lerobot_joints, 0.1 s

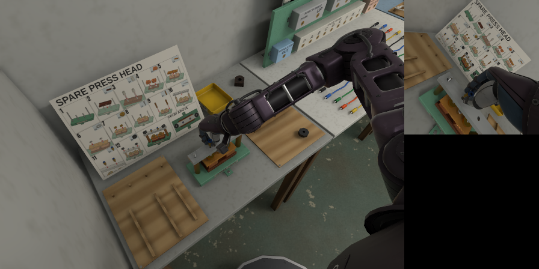R joints 54 76 -82 124 28 -61 81, 430 -289 143, 1 1 -100, 97 -24 1, 7, tips 12 29 105, 20 47 106, 5 50 105, -8 36 49, -18 34 45. Torso joints 760. Base. Camera 245 63 741, 30 -50 -81, -90 -44 -6
{"j1.pos": 54.4, "j2.pos": 75.7, "j3.pos": -82.4, "j4.pos": 124.3, "j5.pos": 27.9, "j6.pos": -61.3, "j7.pos": 81.2, "grip.pos": 9, "thumb_x.pos": 12.1, "thumb_y.pos": 28.8, "thumb_z.pos": 104.9, "index_x.pos": 19.9, "index_y.pos": 47.0, "index_z.pos": 105.8, "middle_x.pos": 5.2, "middle_y.pos": 49.5, "middle_z.pos": 105.3, "ring_x.pos": -8.2, "ring_y.pos": 35.6, "ring_z.pos": 48.7, "little_x.pos": -18.1, "little_y.pos": 33.9, "little_z.pos": 44.7, "t1.pos": 759.9, "forward.pos": 0.0, "left.pos": 0.0, "turn_left.pos": 0.0}

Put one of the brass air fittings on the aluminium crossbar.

{"j1.pos": 53.2, "j2.pos": 76.3, "j3.pos": -82.3, "j4.pos": 124.5, "j5.pos": 25.7, "j6.pos": -59.3, "j7.pos": 83.1, "grip.pos": 0, "thumb_x.pos": 13.3, "thumb_y.pos": 37.4, "thumb_z.pos": 102.1, "index_x.pos": 19.2, "index_y.pos": 44.1, "index_z.pos": 104.5, "middle_x.pos": 5.1, "middle_y.pos": 45.7, "middle_z.pos": 103.6, "ring_x.pos": -8.2, "ring_y.pos": 35.8, "ring_z.pos": 48.5, "little_x.pos": -17.7, "little_y.pos": 33.3, "little_z.pos": 45.5, "t1.pos": 759.9, "forward.pos": -0.1, "left.pos": 0.1, "turn_left.pos": 0.0}
